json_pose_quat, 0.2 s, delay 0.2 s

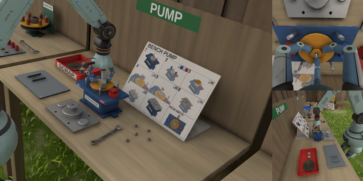R 447 -80 113, 1 -1 -100, 49 87 0, 33, tips 0 -26 131, 19 11 131, -22 12 131. Base. Camera -324 -1022 758, 64 60 -48, 73 -68 12
{"arm": {"position": [0.447, -0.080, 0.113], "rotation": [0.005, 0.254, 0.967, -0.002], "gripper": 0.033, "thumb": [0.000, -0.026, 0.131], "index": [0.019, 0.011, 0.131], "middle": [-0.022, 0.012, 0.131]}, "base": [0.000, 0.000, 0.000]}

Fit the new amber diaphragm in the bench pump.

{"arm": {"position": [0.447, -0.080, 0.119], "gripper": 0.038, "thumb": [0.000, -0.028, 0.132], "middle": [-0.025, 0.014, 0.132]}}
